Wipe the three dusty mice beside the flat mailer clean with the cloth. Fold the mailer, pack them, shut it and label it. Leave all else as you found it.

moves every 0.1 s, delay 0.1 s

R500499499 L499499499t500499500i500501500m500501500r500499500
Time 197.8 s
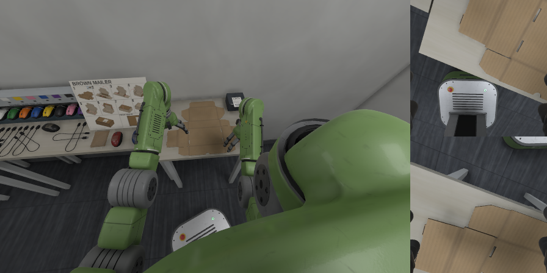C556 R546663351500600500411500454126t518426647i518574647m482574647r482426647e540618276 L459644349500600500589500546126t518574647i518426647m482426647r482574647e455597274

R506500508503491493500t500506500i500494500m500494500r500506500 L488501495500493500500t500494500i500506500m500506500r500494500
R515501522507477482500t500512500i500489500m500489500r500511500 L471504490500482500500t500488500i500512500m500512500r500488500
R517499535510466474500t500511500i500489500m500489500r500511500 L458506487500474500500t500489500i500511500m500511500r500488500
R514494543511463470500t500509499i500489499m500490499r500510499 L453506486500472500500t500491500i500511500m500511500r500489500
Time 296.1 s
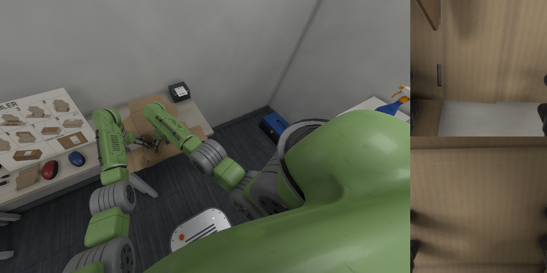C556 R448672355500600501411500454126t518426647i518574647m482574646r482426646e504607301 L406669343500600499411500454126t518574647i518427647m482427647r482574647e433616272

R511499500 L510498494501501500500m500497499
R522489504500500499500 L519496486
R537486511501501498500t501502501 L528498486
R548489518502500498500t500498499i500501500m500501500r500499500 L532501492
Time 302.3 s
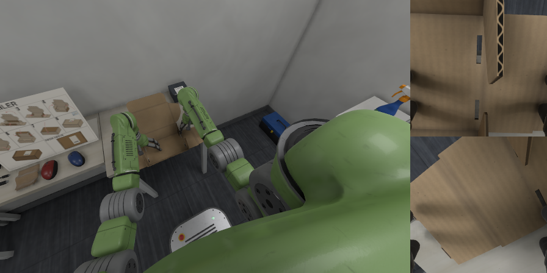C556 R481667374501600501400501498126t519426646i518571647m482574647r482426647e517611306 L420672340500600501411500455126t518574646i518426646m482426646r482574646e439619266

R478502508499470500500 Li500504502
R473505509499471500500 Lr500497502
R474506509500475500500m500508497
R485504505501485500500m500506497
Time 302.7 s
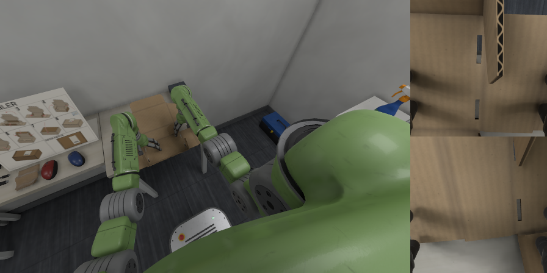C556 R472668377500600500409500459126t519426647i518574647m482572647r482426647e512609312 L420672340500600501411500455126t519574646i518426647m482426647r482574647e439619266

R499500501m500505498
R518495498500500500500
R533489498
R541486496500503500500m500499500
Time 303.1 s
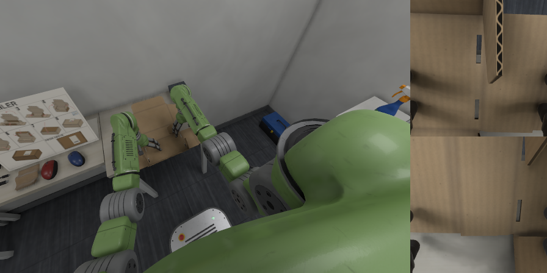C556 R478666377500600500411500455126t519426647i518574647m482577645r482426647e515610310 L420672340500600501411500455126t519574647i518426646m482426647r482574647e440619266

R541483495500509500500m500498501 Lt499492502
R538479494498520500500m500497501
R533478494495530500500
R523485498490535502500
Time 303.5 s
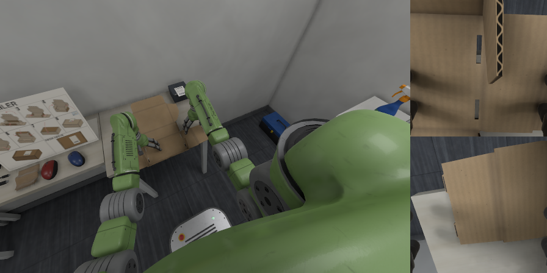C556 R493658375498600498402498478126t519426646i518574647m482575646r482426647e523608306 L420672340500600501411500455126t518574646i518426647m482426647r482574647e439619266

R513495503486535505500 Lm500504502
R506503507483534507500 Lr500497501
R503507508482533508500e508486528 Lt499493503
R501508508481532509500e510495527
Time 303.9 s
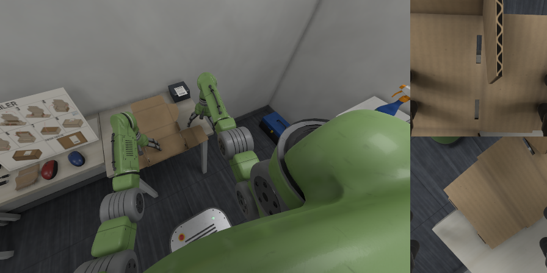C556 R496658376484597480405490528126t519426646i518574647m482574646r482426646e526600315 L420671340500600501411500455126t518574646i518426647m482426647r482574647e439619266

R500509508481532509500 Li500504502
R500510509481532509500 Lt500493503
R500511509482532509500 Lr500497500
R500511508482531510500 Li500504501
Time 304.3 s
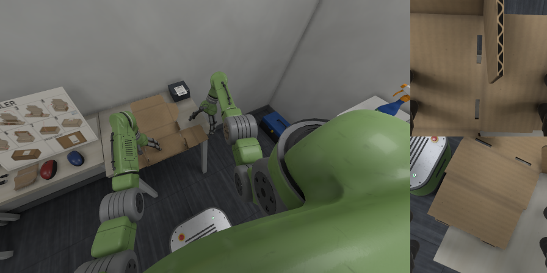C556 R496661379460585467429493570126t519426646i518574647m482574646r482426647e531596324 L420670340500600501411500455126t518574647i518426647m482426647r482574647e439619266

R500510506484528509500
R500505503491517505500 Lm500503501r500497501
hold
hold
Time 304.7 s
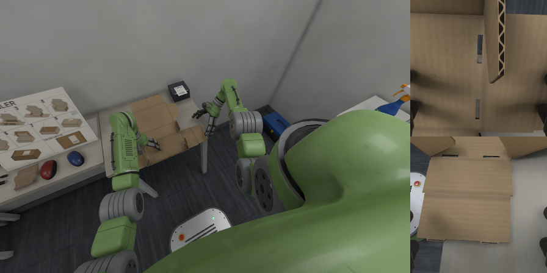C556 R495663381445577467449500586126t519426646i518574647m482574646r482426646e535597327 L420670340500600501411500455126t518574647i518427647m482427647r482573646e439619266

Lt499493502r500498501
R499501500
Lm500503501
Rt500497499i500503499m500502499r500497499
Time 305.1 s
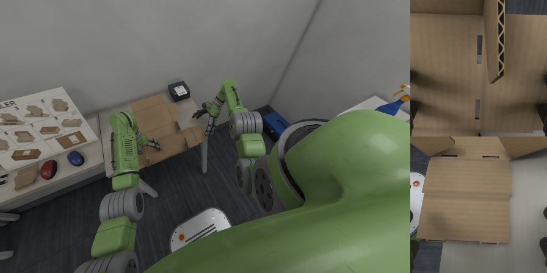C556 R496663381445577467449500586126t519426646i518574647m482574646r482426646e535597327 L420671340500600501411500454126t518574647i518426647m482426647r482573646e439619266

Rt500489494i500511495m500511495r500489495 Lt500493502
Rt500480487i500521488m500521488r500479488
Rt500477483i500524484m500524484r500476484
Rt500484487i500519487m500518487r500481487 Li500503502r500499502
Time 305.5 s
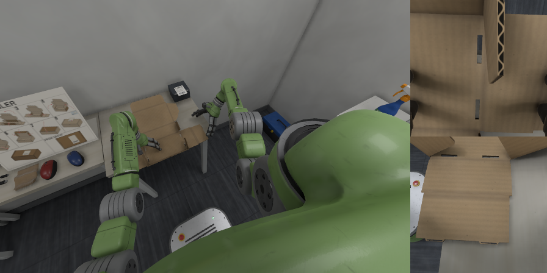C556 R496663381445577468449500586126t519407635i518592637m482592636r482408637e535597327 L420671340500600501411500455126t518574646i518426646m482426647r482573646e439619266

Lm500503501
Rt500498497
Ri500500499 Li500503501
Lm500502500r500498500
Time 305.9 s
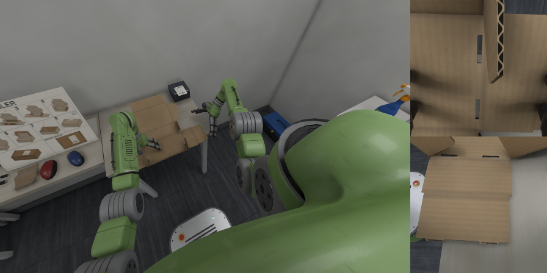C556 R495663381445577468449500586126t519400627i518602629m482602629r482397629e535597327 L420670340500600501411500455126t518574646i518426647m482427647r482574648e439619266

R486506499499499502500e495511503 Le500503498
R467515499498498504500 Lt500494503
R456519497497497505500
R456514495497497505500 Li500503501
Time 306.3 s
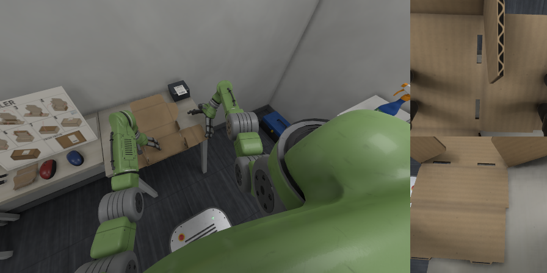C556 R485667380442573464447500585126t519400627i518601629m482602629r482397629e530600330 L420670340500600501411500455126t518574647i518426647m482427646r482574647e439618266

R461509489497497505500 Lm500501501
R466503485496497506500 Lt499495502r500499500
R473500480495497509500
R479499475493498511500r500501500 Lt499496501
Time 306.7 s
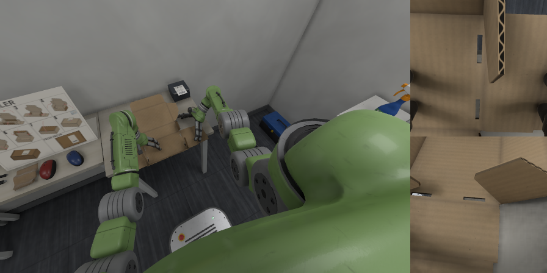C556 R471669375438565457443500582126t519400627i518601629m482602629r482397629e525601331 L420670340500600500411500455126t518574647i518426647m482426646r482574646e439617266

R490499471493499510500
R500499469494499508500i500502499r500501500 Lt500496501i500502501m500501501
R504499471496503507500
R501499475497507506500i500501499
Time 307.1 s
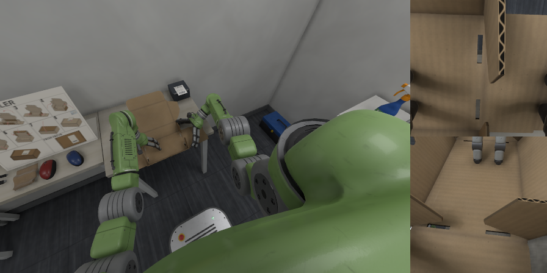C556 R469668363430554453444500583126t519400627i518605626m482602629r482398629e527605323 L420670340500600500411500455126t518574647i518426647m482426647r482574646e439618266

R494500483497509505500
R488500493497510505500i500497503
R488501499498507503500i500497502
hold
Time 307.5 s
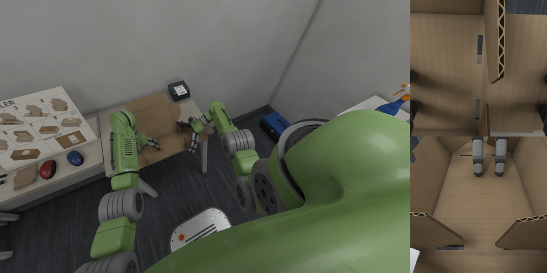C556 R466668359421547461455500590126t518400627i518605627m482602629r482399629e529609314 L420670340500600501411500455126t518574647i518426647m482426647r482574646e439618266

R496500499500500500500i500496503 Lt500496501
Rt500499499 Lr500498501
hold
Rt500500501m500499501r500501501
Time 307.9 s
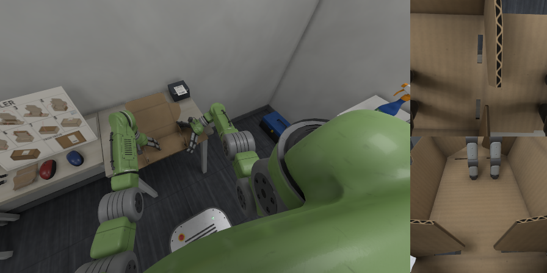C556 R466668359420546462457500590126t518400627i518602629m482602629r482399629e529609314 L420670340500600501411500455126t519574646i518426647m482426647r482574646e439618266

Rt500501501m500493505r500508505
R497500499t500500501i500500501m500487508r500513508 Li500501500m500500499
R498499499t501500500m500488507r500512508e499503501 Lt499496502
Ri500499501m500490506r500511507e499506500 Le500505498
R498498500m500490507r500511508 Lt500495503i500501501
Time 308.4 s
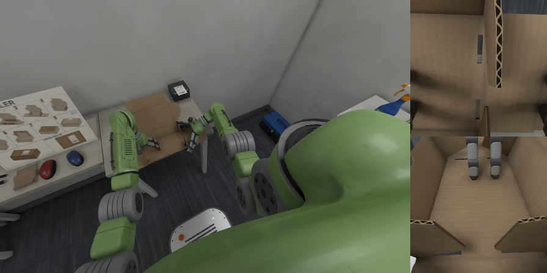C556 R466667359420546461456500590126t519399627i518606626m482590636r482411637e529610313 L420669340500600501411500455126t518574646i518426646m482426646r482574646e439617266

R498498500t500501500i500496503m500490507r500509506
R499497500t500506504i500489508m500492503r500510503 Lt500495502m500500501
Rt500512508i500481513m500487504r500518505
R499498500t500515510i500477515m500482505r500523506 Lr500498501
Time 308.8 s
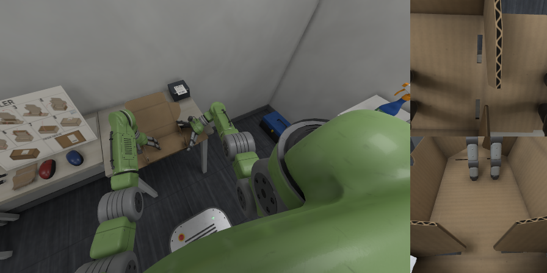C556 R466666360420547461456500590126t519402629i518600630m482581642r482422643e530609313 L420669340500600500411500455126t518573647i518426647m482426646r482574647e439617266

R499498501t500510506i500480513m500477507r500522506 Lt500496501
Rt500513507i500474511m500472508r500526507 Lr500499501
Rt500510505i500479507 Lt500497501
Rt500508504i500484505m500475507r500525506
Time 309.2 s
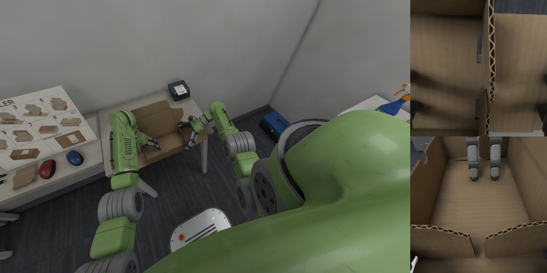C556 R466666360420547461456500590126t519419639i518578643m482574644r482427645e530609314 L420669340500600501411500455126t518574647i518426647m482426647r482574647e439617266

Ri500489503
Ri500491503m500478506r500524506
Rt500498499i500494502m500481505r500521505 Lm500501500
R499500499500500500500t500498499r500522506 L499500499500500500500
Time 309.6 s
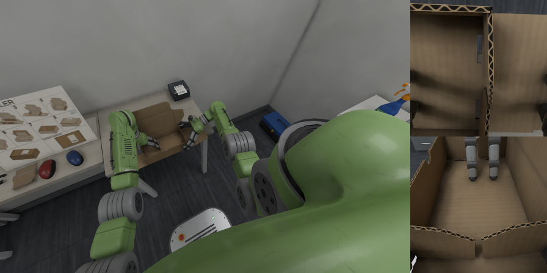C556 R466666360420547462457500590126t519424642i518574644m482573645r482426645e530609313 L420669340500600501411500455126t519574647i518426647m482426647r482574647e439617266

hold
Rr500522506 Lt499498501
hold
hold
Rt500503505i500501503m500502501r500500501 Lt500500499r500500499
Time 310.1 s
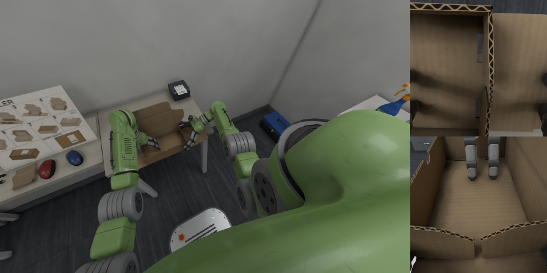C556 R467666360420547462457500590126t519422641i518573644m482573645r482426645e530609313 L420668340500600500411500455126t518572648i518427647m482426647r482574647e440617265

Rt500501504i500504502m500505500r500497500
Rt500501503i500503502m500505500r500497500 Lt500501499m500499500
Li500500499
Ri500496503m500499500 Lt500500501
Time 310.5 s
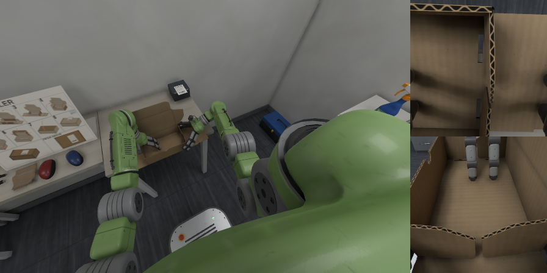C556 R467666360420547462457500590126t519421644i518583643m482579645r482422645e530609313 L420669340500600501411500455126t518573646i518427647m482426647r482574646e440617265

R499499498500499500500i500493503r500501500 L500497497t500499501
R499499497500498500500t499503502i500491503e499502501 L500493495t501498501i500499500
R500499497t499504502i500491503e499503500 L500489494
Ri500493502 L500488493500501500500t500501499
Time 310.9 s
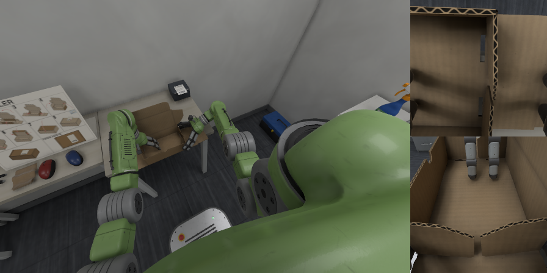C556 R467665359421547460455500589126t518421644i518579645m482577645r482423645e530610313 L421666338500600501411500455126t519572647i518426646m482425647r482574646e440616264

Ri500494502 L498491492m500501500
Rt500504502i500494502 L496497492
L497499494t500501500
hold
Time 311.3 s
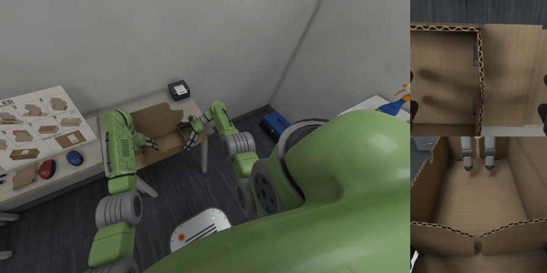C556 R467666359421547460455500589126t518422645i518577645m482577645r482423645e530610313 L420664336500600501411500455126t518574646i518426646m482427647r482574646e440616262

L500500499
Rt501505502
hold
hold
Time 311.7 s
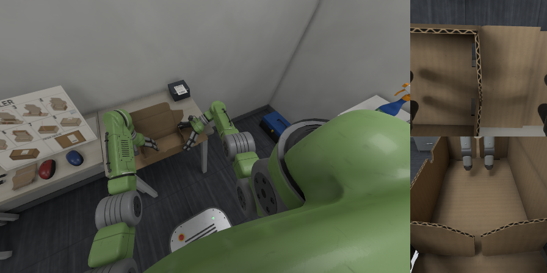C556 R467666359421547460455500589126t519423645i518577645m482577645r482423645e530610313 L420664336500600500410500455126t518574647i518426646m482426647r482574646e440616262

R500499498 L499499498
hold
R500498498
Ri500494503
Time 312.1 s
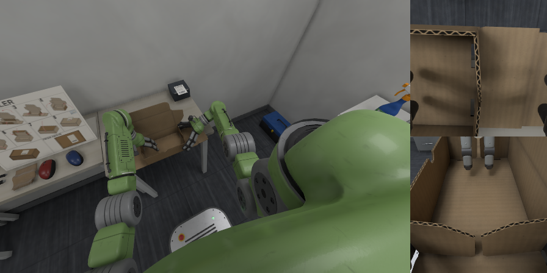C556 R467665359421547460455500589126t519423645i518577644m482577645r482423645e530610312 L419664336500600500410500455126t518574647i518426646m482426647r482574646e440616262

Rt500505501
Lt500499500i500502500m500501500r500499500
Lt500501499m500502500r500496501
Rt500503501i500493503 Lt500487504i500511503m500511503r500489503
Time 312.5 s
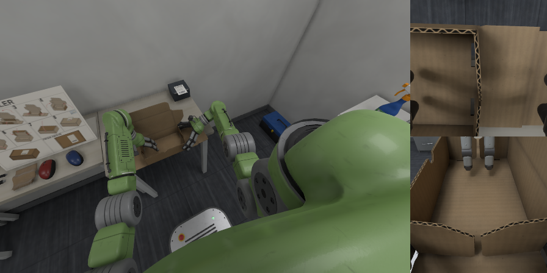C556 R467665359421547460455500589126t519424645i518578645m482577645r482423645e530610312 L419664336500600500410500455126t518574646i518428647m482428647r482572646e440616262

Lt500483505i500511503m500511503r500489503
Rt499502501 Lt500483505i500511503m500511503r500489503
Lt500483503i500511502m500511502r500489502
Lt500483503i500511502m500511502r500489502
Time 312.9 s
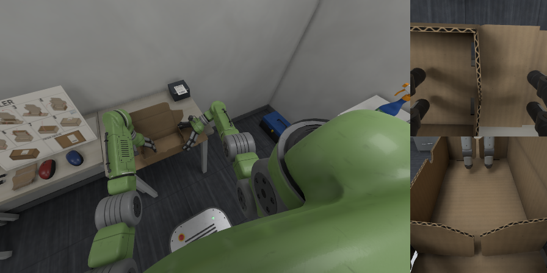C556 R467665359421547460455500589126t518424645i518577645m482577645r482423645e530610312 L419664336500600500410500455097t518554652i518440650m482441650r482559650e440616262

Lt500483502i500511502m500511502r500489502
Lt500483500i500511501m500511501r500489501
Lt500483500i500511501m500511501r500489501
Rt501502502 Lt500482498i500511500m500511500r500489500
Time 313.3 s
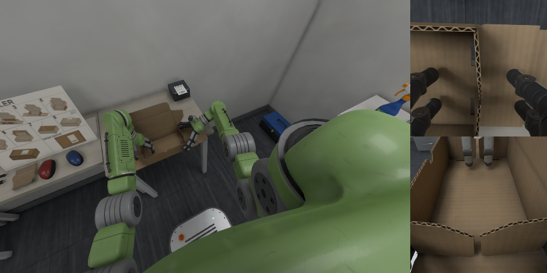C556 R467665359421547460455500589126t518424645i518577645m482577645r482423645e530610312 L419664336500600500410500455061t518531654i518454652m482454652r482546652e440616262

Lt500481496i500511500m500511500r500489500
Lt500484496i500511500m500511500r500489500
Lt500487495i500511499m500511499r500489499
Rt500505502 Lt500490495i500511499m500511499r500489499
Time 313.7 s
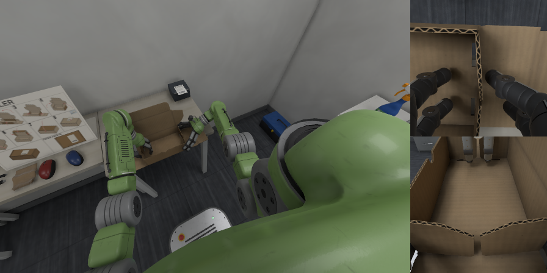C556 R467665359421547460455500589126t519422645i518577645m482577645r482423645e530610312 L419664336500600500410500455027t518510649i518467652m482467652r482533652e440616262

Lt500493495i500511498m500511498r500489498
Lt500492494i500511498m500511498r500489498
Lt500492493i500511497m500511497r500489497
Lt500491493i500511497m500511497r500489497
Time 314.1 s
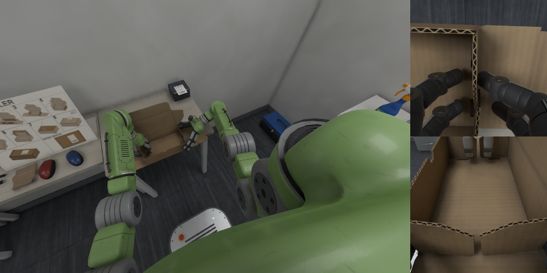C556 R467665359421546460455500589126t519422645i518577645m482577645r482423645e530610312 L419664336500600500410500455006t518502643i518480649m482480649r482519649e440616262

Lt500494496i500510497m500510497r500490497
Rt500504501 Lt500498500i500510496m500510496r500490496
Ri500494502 Lt501499502i500510496m500510496r500490496
Lm500508497
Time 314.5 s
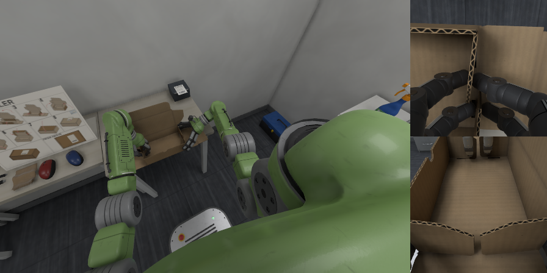C556 R467665359421546460455500589126t519423645i518576645m482577645r482423645e530610312 L419664336500600501410500455000t519500642i518485648m482492645r482508645e440616262

Lt500499502i500509497m500509496r500491496
Lt500502502m500510495r500490495
Lt499504502
Ri500496502 Lt499505502
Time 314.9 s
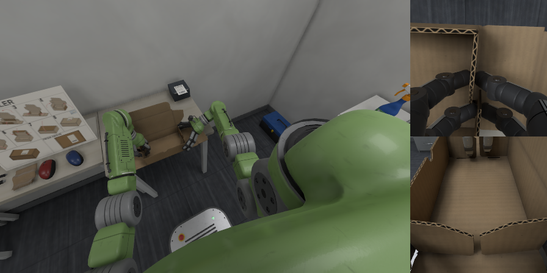C556 R467665359421547460455500589126t519423645i518576645m482577645r482423645e530610312 L419664336500600500410500455000t519504645i518488647m482493645r482508645e440616262

Rt499504502
Ri500496502 Lt500496497i500506498m500506498r500493498
Rt500505502 Lt501491494i500506498m500509496r500491497
Rt500505502 Lt501489492i500507497r500491496
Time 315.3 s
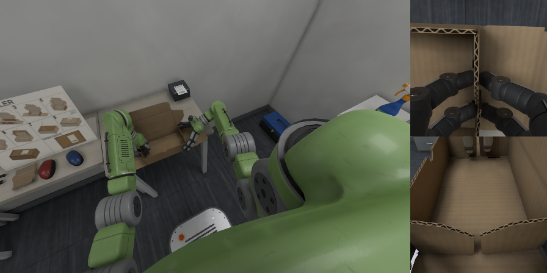C556 R467665359421547460455500589126t518424645i518577645m482577645r482423645e530610312 L419664336500600501410500455000t518505645i518490646m482493645r482508645e440616262

Rt500501500i500500499m500505498r500496498 Lt500500501i500504499m500501500r500499500
Rt500495496i500506496m500509494r500491494 Lt500498500i500510496m500506498r500494498
Rt500494495i500508495 Lt500497500i500512495m500508497r500492497
Rt500494496i500508495 Lt500495498i500510495
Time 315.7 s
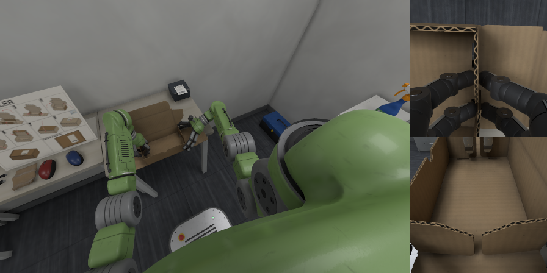C556 R467665359421547460455500589126t518420642i518582642m482583641r482417641e530610312 L419664336500600501410500455000t519506646i518491646m482492645r482508645e440616262

Rt500495498i500505497m500503498 Li500509496
Rt500496499i500502499 Li500508496
hold
hold
L500500499
